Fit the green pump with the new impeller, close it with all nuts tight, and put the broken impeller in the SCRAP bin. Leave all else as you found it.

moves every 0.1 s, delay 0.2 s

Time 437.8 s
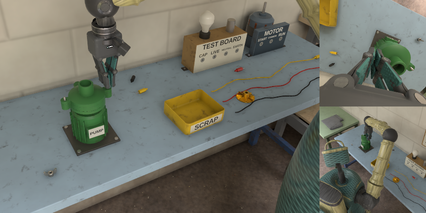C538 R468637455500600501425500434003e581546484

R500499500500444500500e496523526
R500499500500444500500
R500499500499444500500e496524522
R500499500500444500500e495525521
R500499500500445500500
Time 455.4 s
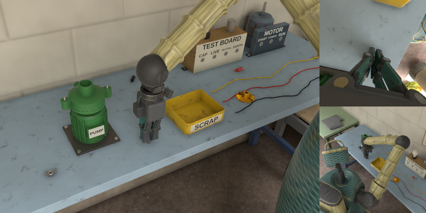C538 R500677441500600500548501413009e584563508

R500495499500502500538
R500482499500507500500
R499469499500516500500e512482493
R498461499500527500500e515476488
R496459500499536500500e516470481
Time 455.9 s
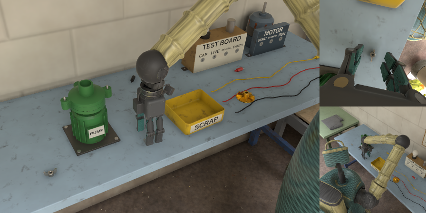C538 R500672441500600500541500409058e585561507

R494459500499542500500e516467475
R492460500500544500500e514469472
R490464501500544499500e511472470
R487467501500543500500e508475468
R485471501500542500500e505478467
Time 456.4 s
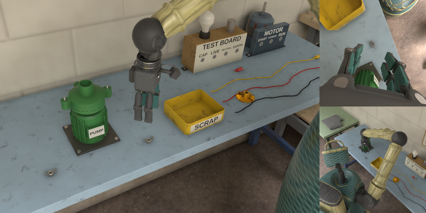C538 R497650441500600500469500405058e594545496

R483473501500542500500e502481467
R481476502500541500500
R479479502500540500500
R476481502500540500500e492491466
R473484503500540500500e488495467
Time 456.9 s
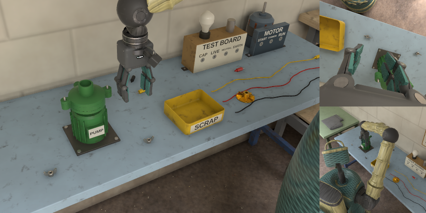C538 R488634442500600500410500457058e595533478

R470487504500542500500e484498464
R466488503500544501500e480501462
R462489503500546501500e475506461
R461492505500544500500e472511464
R465497505500537500500e473514473
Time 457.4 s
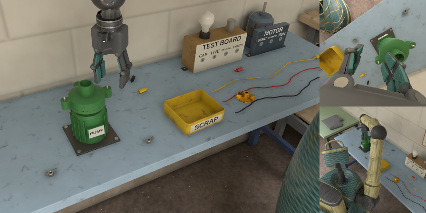C538 R471626444500600500407500536058e587531459

R472502503500529501500e477515491
R480508502501521501500e482515505
R486514503501516500500e486514511
R492519501500511500500e490511511
R497520500500507501500e495506506
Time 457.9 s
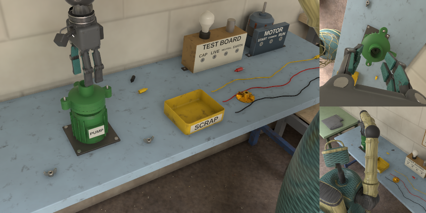C538 R456627447500600500442500581058e573539449

R500517500
R500510500
R500505500
hold
hold
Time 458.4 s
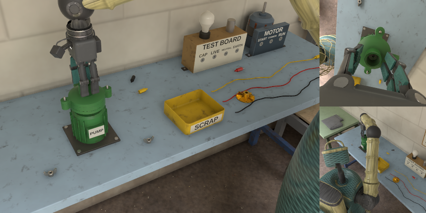C538 R454635447500600500450500586058e570542452

R501500500500500500472
hold
R500499500
hold
hold
R500490499
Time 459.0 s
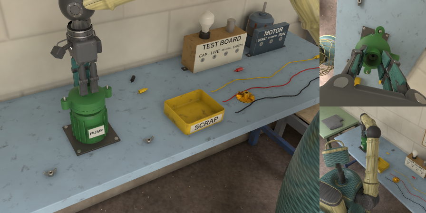C538 R454636447500600500450500586039e570542452

R500478500
R505473504
R511476510500501500500
R520482522500502500500e520487514
R528486531500502500500e527484521
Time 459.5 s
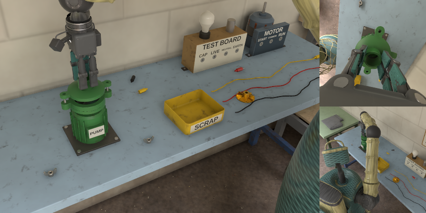C538 R455629447500600500449500586039e572540451

R533488537499503500500
R535489538500503500500
R532491535500503500500e529485518
R528492531500503500500e525489517
R522497525e518493513
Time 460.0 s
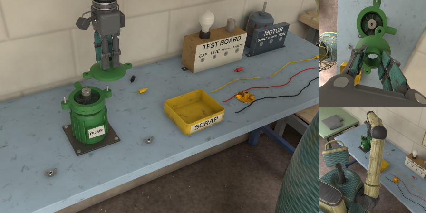C538 R470623464500600500454500589039e586532460

R516502518500502499500e512496509
R512508512e507498506
R510514511501502500500e505500506
R510521510501502500500
R509526509500502500500
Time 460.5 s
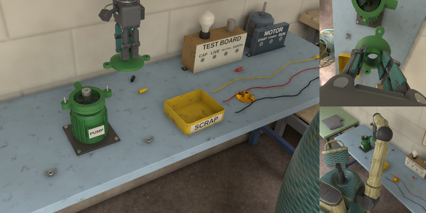C538 R481624476500600500457500590039e596528467

R507534507500503500500
R506540506500503500500e490508507
R504544505500503500500e486510508
R503545504500503500500e483512506
R503544502500503500500e482513504
